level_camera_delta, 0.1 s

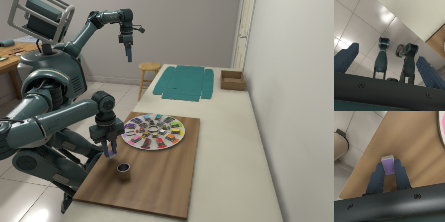R -206 553 683, 0 100 0, 80 0 60, 20. L -205 356 1249, 0 100 0, 24 0 -97, 110. Base. Camera 607, 0 48 87, 100 -1 0

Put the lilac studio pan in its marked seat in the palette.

R506490519501483500496 L500500500 B500500500
